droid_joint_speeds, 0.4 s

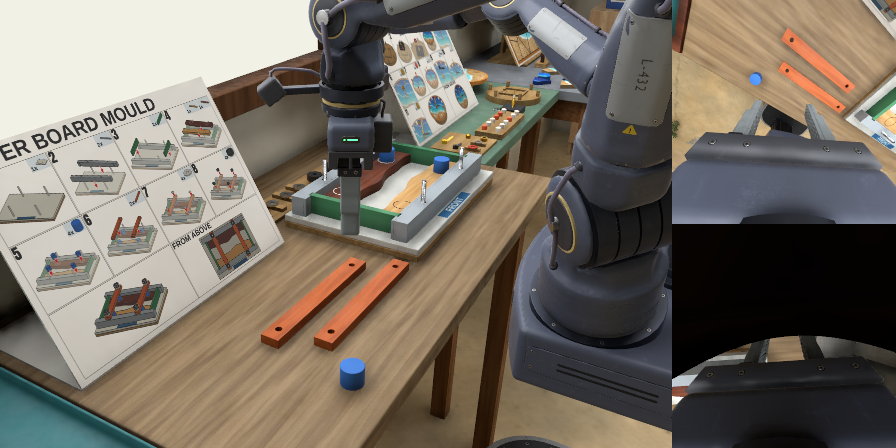R joints 16 61 14 39 -32 80 -4, 651 -358 68, 0 0 -100, 0 -100 0, 42. L joints -49 -5 -51 116 -26 69 36, 330 299 192, 0 0 -100, 48 -88 0, 62. Torso joints 449. Base. Camera 5 892 515, 45 -77 -45, -86 -50 0

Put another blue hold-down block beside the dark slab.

[0.03, 0.06, -0.02, 0.06, 0.00, -0.12, 0.02, 0.62, 0.00, 0.00, 0.00, 0.00, 0.00, 0.00, 0.00, 0.44, 0.000, 0.000, 0.000, 0.000]
